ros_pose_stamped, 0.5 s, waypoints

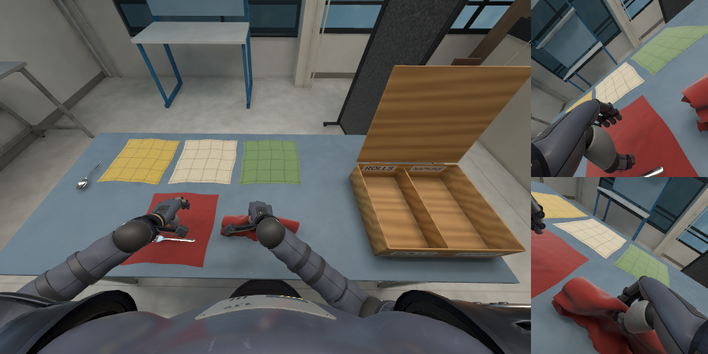R 374 49 89, 2 19 -98, 100 9 3, 0, tips 15 43 122, 21 57 125, 4 55 124, -12 52 122, -27 54 109. L 376 295 113, 10 0 -99, -99 1 -10, 63, tips 15 -8 124, 21 -86 125, 4 -86 125, -12 -86 122, -27 -87 110. Base. Head 0 54. Camera 123 0 714, 58 0 -81, 0 -100 0
right_pose: {position: {x: 0.3745, y: 0.0492, z: 0.0889}, orientation: {x: -0.670, y: -0.736, z: -0.077, w: 0.059}}
right_gripper: {position: 0.0000}
right_thumb: {thumb_x: 0.0151, thumb_y: 0.0435, thumb_z: 0.1224}
right_index: {index_x: 0.0205, index_y: 0.0567, index_z: 0.1255}
right_middle: {middle_x: 0.0039, middle_y: 0.0555, middle_z: 0.1238}
right_ring: {ring_x: -0.0124, ring_y: 0.0521, ring_z: 0.1217}
right_little: {little_x: -0.0275, little_y: 0.0539, little_z: 0.1087}
left_pose: {position: {x: 0.3763, y: 0.2953, z: 0.1129}, orientation: {x: -0.704, y: 0.708, z: -0.036, w: 0.037}}
left_gripper: {position: 0.0629}
left_thumb: {thumb_x: 0.0145, thumb_y: -0.0078, thumb_z: 0.1243}
left_index: {index_x: 0.0210, index_y: -0.0857, index_z: 0.1250}
left_middle: {middle_x: 0.0038, middle_y: -0.0858, middle_z: 0.1252}
left_ring: {ring_x: -0.0124, ring_y: -0.0863, ring_z: 0.1216}
left_little: {little_x: -0.0274, little_y: -0.0870, little_z: 0.1098}
base: {forward: 0.0000, left: 0.0000, turn_left: 0.000}
head: {pan: 0.000, tilt: 0.948}

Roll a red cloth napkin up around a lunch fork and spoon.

right_pose: {position: {x: 0.3887, y: 0.0468, z: 0.1151}, orientation: {x: -0.668, y: -0.733, z: -0.100, w: 0.080}}
right_thumb: {thumb_x: 0.0173, thumb_y: 0.0573, thumb_z: 0.1164}
right_index: {index_x: 0.0200, index_y: 0.0458, index_z: 0.1215}
right_middle: {middle_x: 0.0040, middle_y: 0.0534, middle_z: 0.1229}
right_ring: {ring_x: -0.0124, ring_y: 0.0520, ring_z: 0.1217}
right_little: {little_x: -0.0274, little_y: 0.0537, little_z: 0.1087}
left_pose: {position: {x: 0.3762, y: 0.2953, z: 0.1129}, orientation: {x: -0.704, y: 0.708, z: -0.036, w: 0.037}}
left_gripper: {position: 0.0630}
left_thumb: {thumb_x: 0.0146, thumb_y: -0.0079, thumb_z: 0.1243}
left_index: {index_x: 0.0210, index_y: -0.0859, index_z: 0.1250}
left_middle: {middle_x: 0.0039, middle_y: -0.0859, middle_z: 0.1252}
left_ring: {ring_x: -0.0124, ring_y: -0.0865, ring_z: 0.1216}
left_little: {little_x: -0.0283, little_y: -0.0906, little_z: 0.1084}
base: {forward: 0.0001, left: 0.0000, turn_left: 0.000}
head: {pan: -0.002, tilt: 0.948}
